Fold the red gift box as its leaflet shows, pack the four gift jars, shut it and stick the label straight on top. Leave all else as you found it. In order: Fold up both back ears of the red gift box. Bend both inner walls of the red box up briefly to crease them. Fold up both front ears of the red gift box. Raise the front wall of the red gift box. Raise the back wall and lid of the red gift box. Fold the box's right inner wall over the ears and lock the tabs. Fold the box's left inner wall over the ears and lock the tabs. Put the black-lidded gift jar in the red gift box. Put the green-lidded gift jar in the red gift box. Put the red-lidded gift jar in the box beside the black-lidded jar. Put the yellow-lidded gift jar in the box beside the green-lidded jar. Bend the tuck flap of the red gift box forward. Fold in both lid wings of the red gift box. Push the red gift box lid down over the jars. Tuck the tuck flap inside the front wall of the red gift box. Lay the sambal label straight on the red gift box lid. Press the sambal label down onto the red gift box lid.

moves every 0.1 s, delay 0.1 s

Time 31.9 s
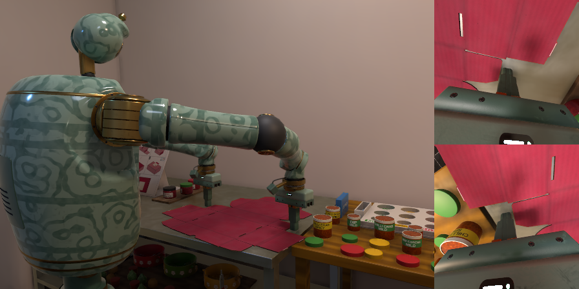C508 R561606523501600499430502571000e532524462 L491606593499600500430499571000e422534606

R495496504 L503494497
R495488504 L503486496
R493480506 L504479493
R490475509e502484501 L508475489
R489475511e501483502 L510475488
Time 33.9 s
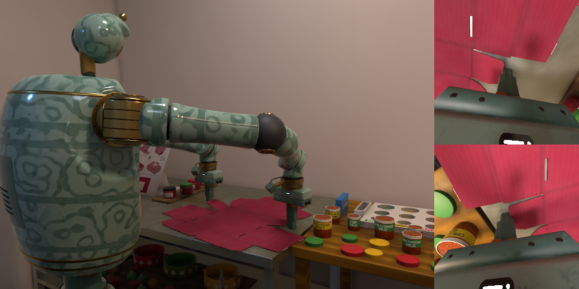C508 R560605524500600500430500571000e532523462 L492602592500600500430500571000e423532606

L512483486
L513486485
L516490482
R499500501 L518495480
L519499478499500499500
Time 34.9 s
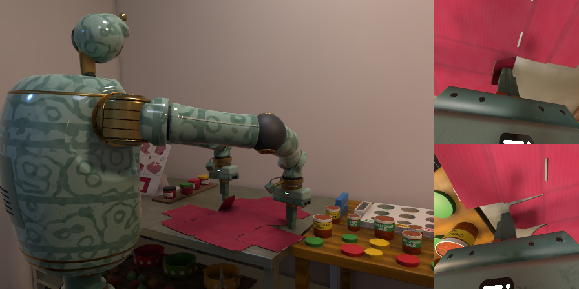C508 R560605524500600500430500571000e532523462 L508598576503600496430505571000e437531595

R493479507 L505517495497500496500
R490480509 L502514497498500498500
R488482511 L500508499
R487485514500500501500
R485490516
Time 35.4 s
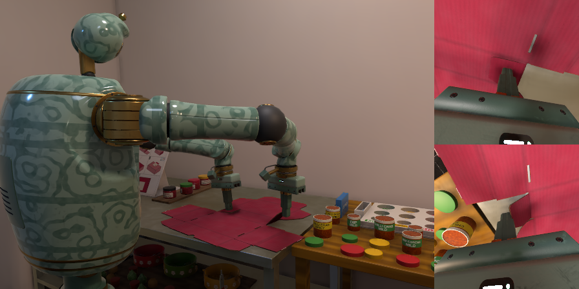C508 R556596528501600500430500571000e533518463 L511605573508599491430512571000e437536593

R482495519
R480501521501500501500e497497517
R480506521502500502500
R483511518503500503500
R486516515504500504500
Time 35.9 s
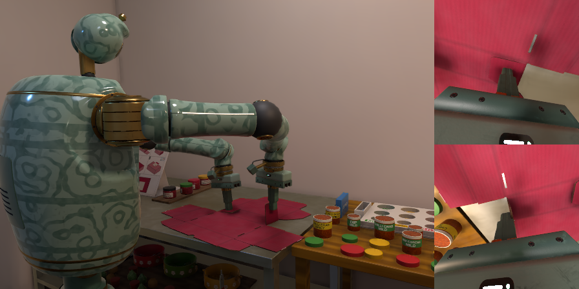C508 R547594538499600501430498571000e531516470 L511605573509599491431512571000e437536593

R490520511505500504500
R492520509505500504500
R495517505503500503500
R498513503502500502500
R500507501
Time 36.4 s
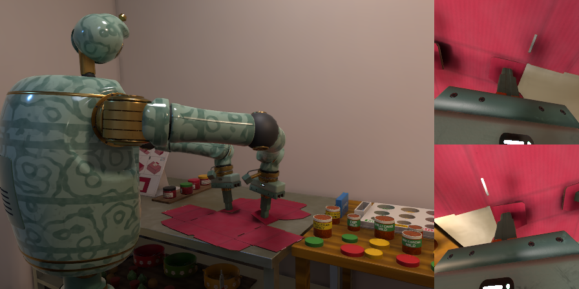C508 R541603543492599508430489571000e530523472 L511605573509599491431512571000e437536593

R501501500500500500500 L499503500
R504490496498500498500 L496492502502500502500
R507478492496500496500 L492480507504500504500
R513473486494500494500 L486473514506500506500
R518477479493500494500 L480476520506500506500
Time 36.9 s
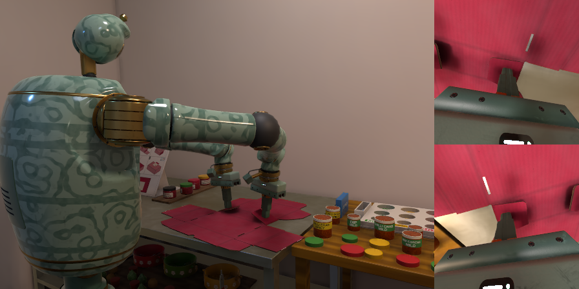C508 R543600542494600507430491571000e530521471 L509601575506600494430509571000e436534594

R525484473495500496500 L474483527505500504500
R530491466 L467491531502500502500
R525499453 L453499528
R516505442e507497450 L442505520
R511508436500500499500e503497443 L436509515
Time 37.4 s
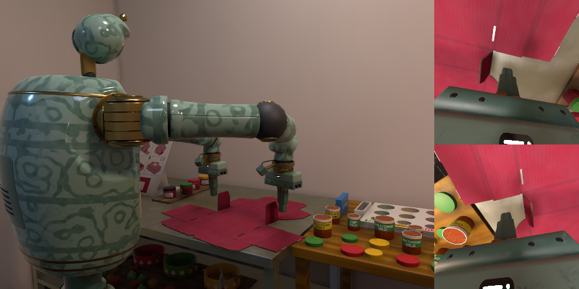C508 R555594526499600500430500571000e534516460 L494594587501600500430500571000e424528606

R510509436e499499444 L435511513
R506515438e495503447 L437515510
R502518444 L442519506
R498516462 L460517500
R496513479 L478513497
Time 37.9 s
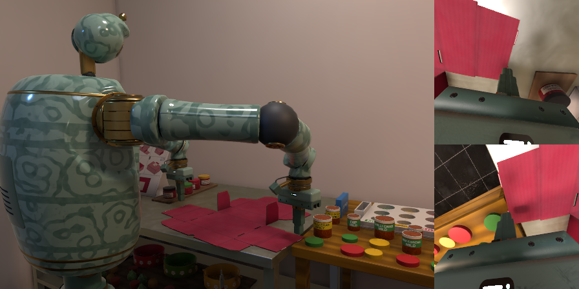C508 R560600494500600500430500571000e533517432 L462601593501600500430501571000e395530617

R497507493500500500500 L492507497
hold
hold
hold
hold
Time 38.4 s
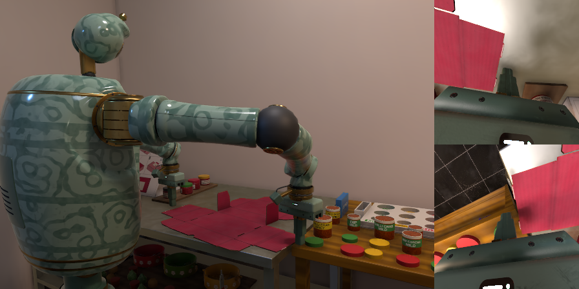C508 R559604489500600500430500571000e532518428 L456604592500600500430500571000e391531617

R497504503 L501504499
R493508505 L503508498
R492507506 L504507496
R494503506 L504503495
R495501505 L505502494
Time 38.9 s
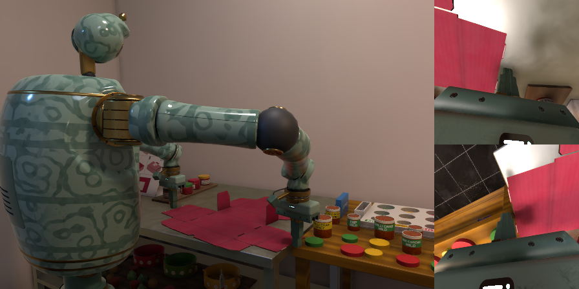C508 R557606491500600500430500571000e533519430 L457606591500600500430500571000e392533617

R495500504 L505501494
R497495502 L504496495
R498488502 L503490496
R496477505 L504478495
R493468507 L505468493
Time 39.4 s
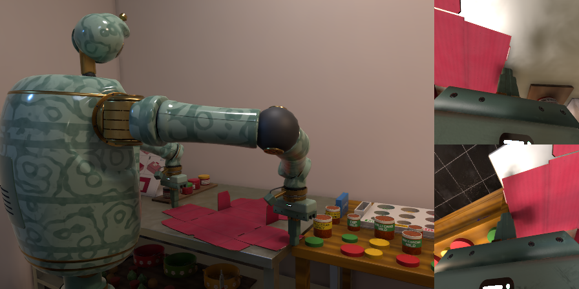C508 R555604492500600499430501571000e533518430 L459605590499600500430499571000e394532617

R489461510 L509460489
R486459513 L512459486
R483460518 L516459481
R482468518 L516467481
R495491505e501494504 L505491494
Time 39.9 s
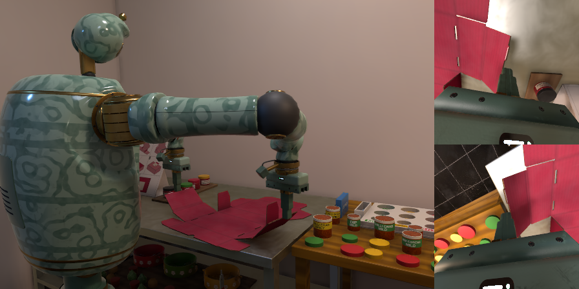C508 R550586497501600500430500572000e533510429 L463586585500600500430500571000e400522618

R509517490e499505496 L490517511
R517531482 L483531518
R516531483 L484531517
R514527484 L485527515
R509520484 L484520511
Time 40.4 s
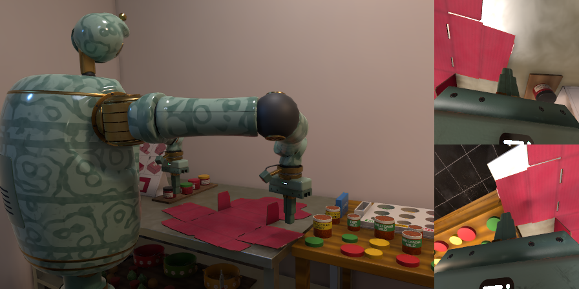C508 R554592494500600500430500571000e533513428 L460593588500600499430500571000e396526618

R489511473 L471512491
R466505460 L458506469
R451503460 L457503454
R447505472 L469505449
R450509503 L499510450
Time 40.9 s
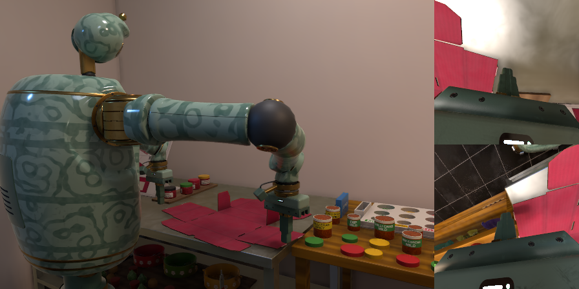C508 R545599478500600501430500571000e527515414 L445599580501600500430500571000e385529618

R456512528 L526512455
R469510531499500501500e515504532 L529510467
R481506519e510501523 L518505480
R490501508 L507501491
hold
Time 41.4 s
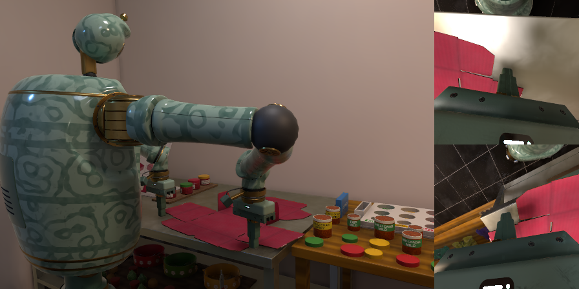C508 R526603486500600500430500571000e530517420 L451604560500600500430500571000e404536613

hold
hold
R497504500 L502505496
R494508500 L504509492
R494508502 L504508492
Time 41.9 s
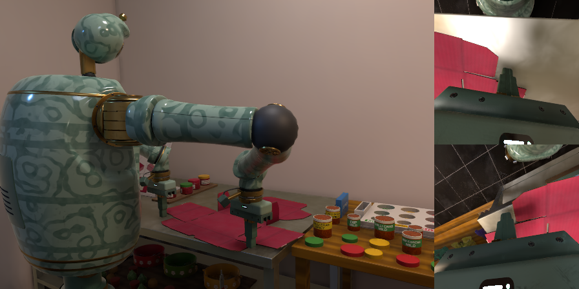C508 R524604486500600500430500571000e530518421 L452605559500600500430500571000e405537613

R495504503 L504504495
R495501504 L505502495
R496499504 L506501494
R498496503 L505498495
R497492503 L504494495499500499500
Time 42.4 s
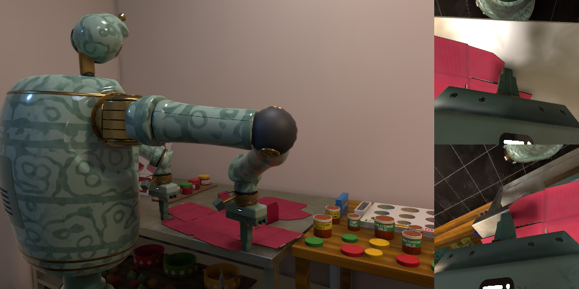C508 R522606487500600500430501571000e531519423 L454606557499600501430499571000e409538611

R495485505 L504486495
R492479506 L506479493
R489475509 L509475490
R488476511 L511475488
R495485504 L504484495
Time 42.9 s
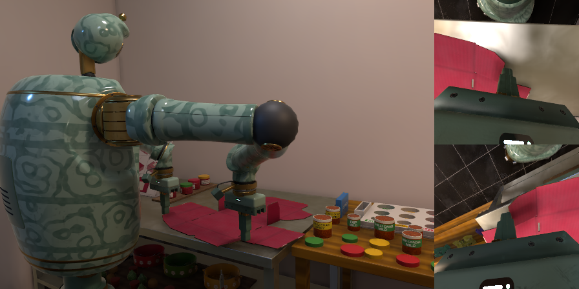C508 R521598489501600499430502572000e531515423 L455599555499600501430498571000e413533611

R505498495 L495497505
R511517489 L490517511
R510531489 L489530511
R507525493 L493525507
R503510497 L497510503
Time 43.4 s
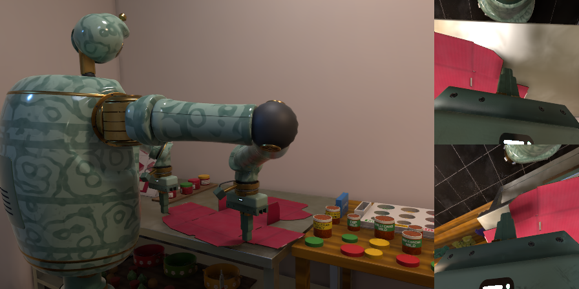C508 R523601487500600500430500571000e530517420 L454601557500600500430500571000e409534612

hold
hold
hold
hold
R497500504 L505500497
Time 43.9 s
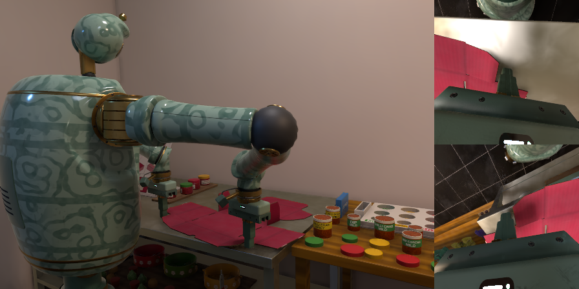C508 R524604486500600500430500571000e530518420 L453604558500600500430500571000e407536612

R495501507500501500500 L510499494500501500500
R496501505 L510492493
L508485493
L508482491
L509483489
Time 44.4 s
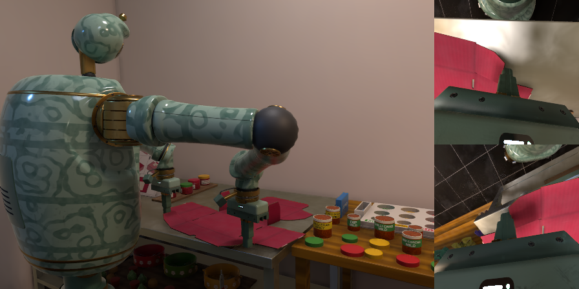C508 R523604488500600500431500572000e531518422 L457600555500600500431500572000e412534611

L511485487
L513488485
L515492482
L517496480
L519499479499500499500
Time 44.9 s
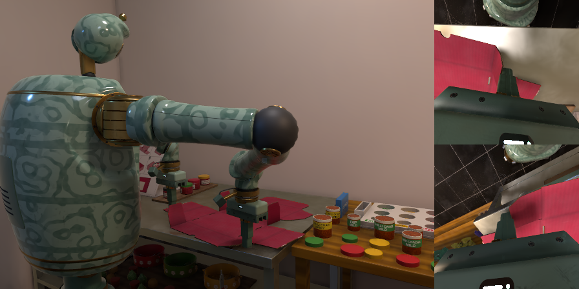C508 R522604488500600500431500572000e531518422 L463594548500600500431500572000e421529608

L519505479498500498500e517510484
L516511481497500497500e509518487
R499498501 L513517484496500496500
R497492503 L510519488495499495500
R495485505 L508519492495500495500
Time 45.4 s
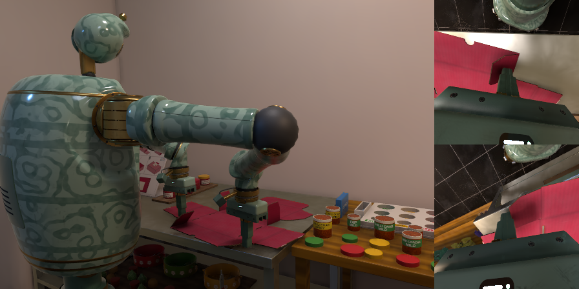C508 R522603488500600500431500572000e531518422 L472599539504600495431506572000e429535601

R492482507 L505517495497500496500
R491482509 L502514497498500498500
R489484511 L500508498
R488487513
R485492515
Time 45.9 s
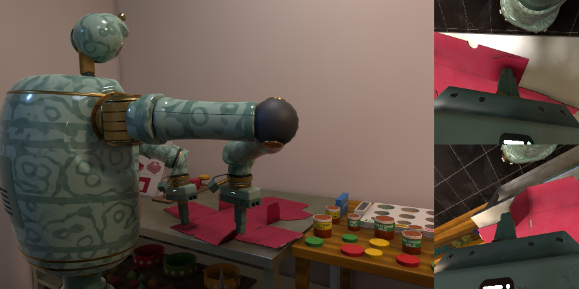C508 R518594492500600500431500572000e532515425 L474604537509599491431512571000e426542599

R482496518e506496525
R481500520501500501500e506497526
R481505520501500502500
R483511518503500503500
R486516515505500504500
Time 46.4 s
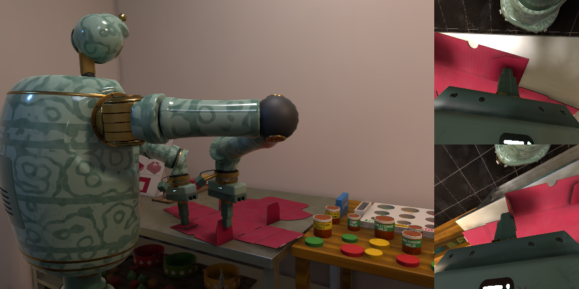C508 R508594502499600501431498572000e534513437 L474604537509599491431512571000e426542600

R489519511505500505500
R492520508505500505500
R495517505
R498513503502500502500
R499507501
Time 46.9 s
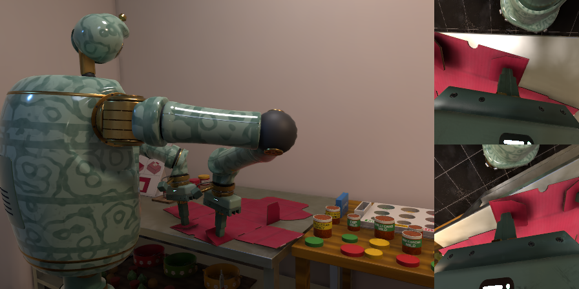C508 R504604507492599508431489572000e534521440 L474604537509599491431512571000e426542600

R501500499 L499503500
R504488496498500498500 L497492503502500502500
R508477492496500496500 L493480507504500504500
R512474486494500494500 L487474514506500506500
R518478480494500494500 L480477520506500506500
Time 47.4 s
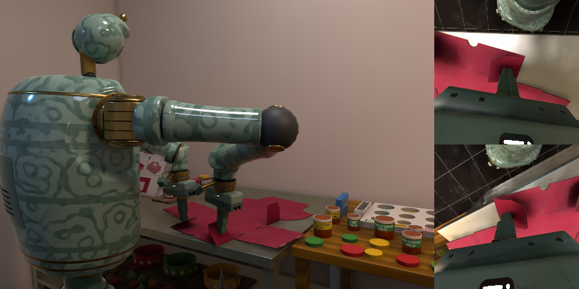C508 R506599505495600505431493572000e534519439 L472599539505600495431507572000e428538600

R525485473496500496500 L474484528505500504500
R530491473498499498500 L471491531502502502500
R531497499500494499500 L479497522501513501500
R528501530502488500500 L491502509501525500500e487507505
R518504545504477500500 L499505502500531500500e496511499
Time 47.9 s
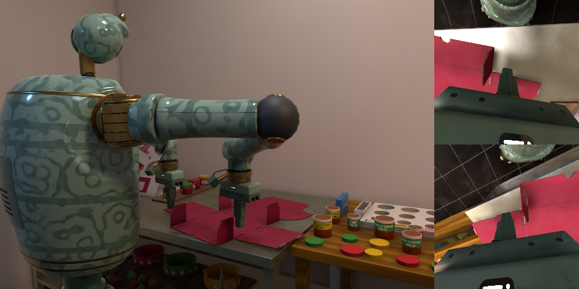C508 R520593499500600501427499568000e533513429 L461594550501600500440500580000e419529609

R506504543506468499500 L500505501500532500500e497510499
R495503540507463499500 L499504500501532500500e498508499
R489503539508462499500 L499504499501532500500
R486504539508462499500 L500505499500532500500
R484504538508462499500 L501505499500533500500
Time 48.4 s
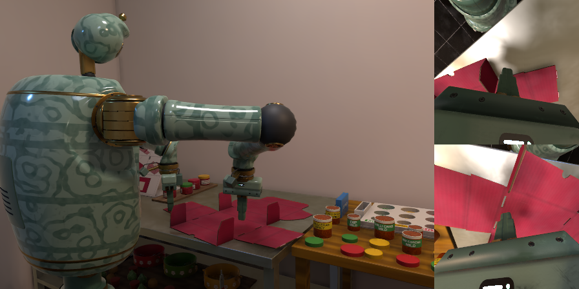C508 R520595520496599510401495516000e535517445 L461596551500600500493500600000e417534608

R482504537508462499500 L501504499500532500500
R480505535508462499540 L501503497500532499500
R478507533508462499540 L501503497501532499500
R477508532507464499540 L502503497501532500540e501509496
R477508530506472500540 L503503495500529500540
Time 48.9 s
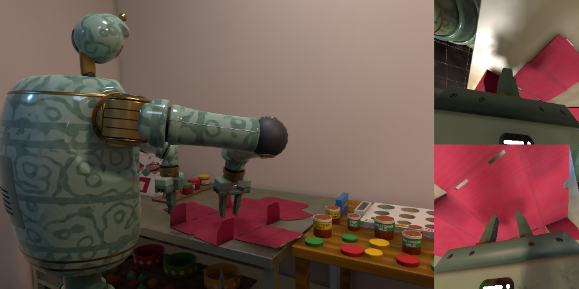C508 R510598538487598517414497449046e533525459 L461599550500600500549500587000e417538607

R479507526504482500540 L504503494500524500540
R487504516502491500521 L503502496500514500540
L501501498500505500540
L500500499500501499512
hold
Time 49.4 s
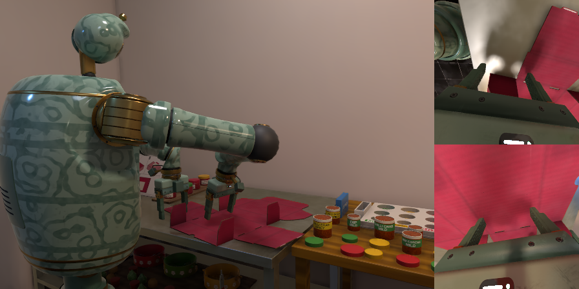C508 R503601547483597517428499430096e529530469 L463600548500600500572500569087e419540605

hold
hold
R503507501501501500500 L509500494
R505514502501502499500 L517501489500501500500
R505516501 L517502492
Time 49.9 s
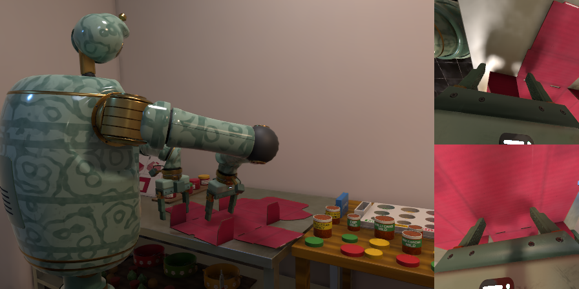C508 R504603548483597518428500431096e529531469 L465600547500600500572500569087e420541604

R502513500 L512501500
R499508500 L507495504500500500500
L506489506
R499508500 L509484510
L512482513
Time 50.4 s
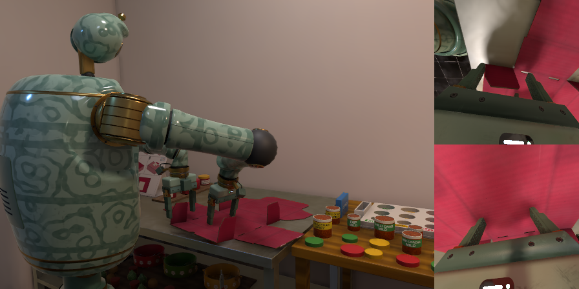C508 R505605548484597518427501432095e529533469 L470598547499600500573501568088e424539602

L515482515
L518484516
L521487519
L523491522
L524497523e501501499
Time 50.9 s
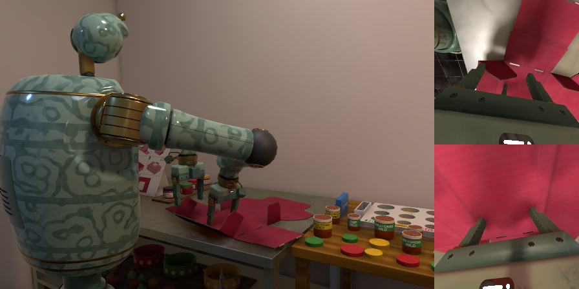C508 R505605548484597518427501432095e529533469 L478589554499600498573502568088e425533604

L523503522
L520507519
R499504499 L516510516
R502483495 L510509511
R505459490e510472489
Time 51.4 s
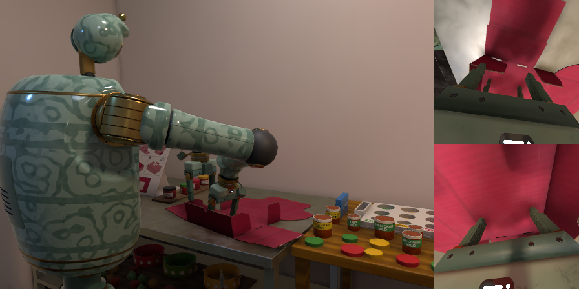C508 R505605548484597518427501432096e529533469 L487589563499600498573502569086e427533603

R505442489
R498444487
R485463481
R475488475
R478515481
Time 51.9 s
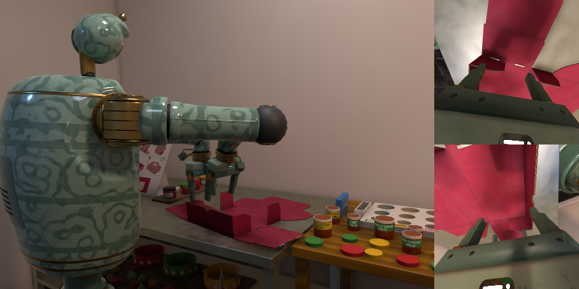C508 R503583540484597519427501432096e533519462 L488589563499600498573502569086e427533603

R488535493
R496546507
R499548515
R499540513
R499527508500500500500 L499503503
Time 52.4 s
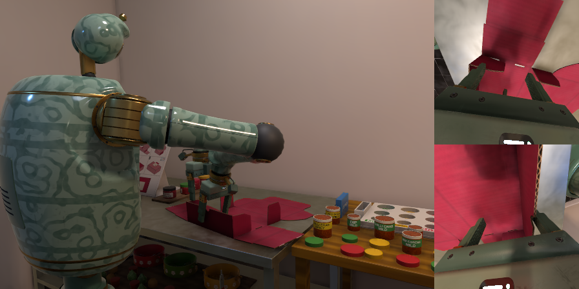C508 R498602540483597518427500432096e531529463 L488589563499600499573502569086e427533603

R499513504 L501495514
L505489528502500498500
L515492539504500496500
R499507501 L523503541507500493500
L526517536509500491500
